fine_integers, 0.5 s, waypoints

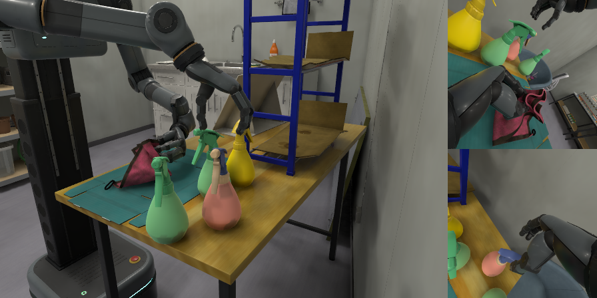R 754 -29 239, -1 1 -100, 88 47 -1, 64, tips 17 6 123, 27 87 125, 6 87 125, -16 87 121. L 453 35 95, -14 -98 -17, -98 11 19, 2, tips 14 -28 123, 23 -47 124, 6 -48 125, -12 -45 120. Base. Camera 1148 -535 413, -58 75 -34, 79 61 -1
75368,-2888,23949,-16066,-26832,27,6422,1653,627,12348,2718,8653,12496,560,8745,12452,-1621,8742,12127,45296,3453,9523,13275,-12586,8901,243,1367,-2840,12278,2344,-4668,12356,560,-4797,12455,-1239,-4489,11972,0,0,0

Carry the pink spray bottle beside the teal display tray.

75631,-3690,18220,-15446,-27202,47,4820,1659,1511,12349,2687,7935,12494,560,7826,12455,-1586,7850,12127,45271,3441,9547,13277,-12581,8896,0,1855,-4494,11802,2241,-3827,11950,560,-4269,12177,-1225,-4508,11981,-1,0,0
